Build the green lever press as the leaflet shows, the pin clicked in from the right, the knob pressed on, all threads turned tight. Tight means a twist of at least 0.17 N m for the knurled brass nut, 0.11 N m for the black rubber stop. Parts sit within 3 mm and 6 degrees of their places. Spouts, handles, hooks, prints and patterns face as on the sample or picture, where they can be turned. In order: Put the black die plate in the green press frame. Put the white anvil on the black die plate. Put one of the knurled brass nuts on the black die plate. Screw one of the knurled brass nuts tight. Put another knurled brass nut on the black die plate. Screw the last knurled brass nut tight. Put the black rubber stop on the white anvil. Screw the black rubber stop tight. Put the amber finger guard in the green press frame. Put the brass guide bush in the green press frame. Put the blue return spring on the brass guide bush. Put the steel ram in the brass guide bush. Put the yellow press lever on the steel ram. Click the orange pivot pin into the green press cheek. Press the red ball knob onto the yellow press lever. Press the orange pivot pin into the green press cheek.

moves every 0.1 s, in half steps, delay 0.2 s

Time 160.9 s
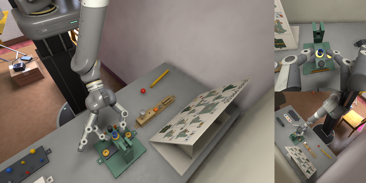C549 R477628311536567435415495447037t500469675i530624658m500529678r470621661e474492390

R497490506r500505496
R496480513501502499500
R502474533
R515474554499504499500
R535484573496506496500
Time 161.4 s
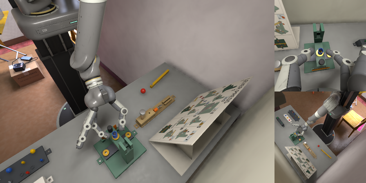C549 R476625313536567435415496448037t500469675i530625657m500529678r470624657e473490391

R549498584494508494500e527508599
R555508587494510494500e529518614
R555508587494510494500e522520616
R555506587494510494500e512518614
R554508583494508494500e504522610
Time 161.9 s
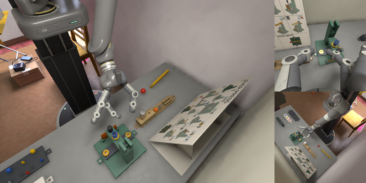C549 R487623334534563431411498454037t500469675i530625657m500529678r470625657e477488413

R550522560496506496500
R543532530496506496500
R527532504
R513524490
R503512489
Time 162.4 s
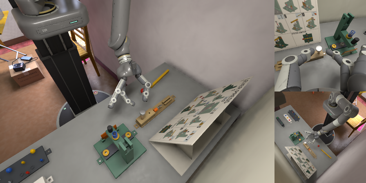C549 R501629349532559426408500460037t500469675i530625657m500529678r470625657e481497438

hold
hold
R499500501
hold
hold
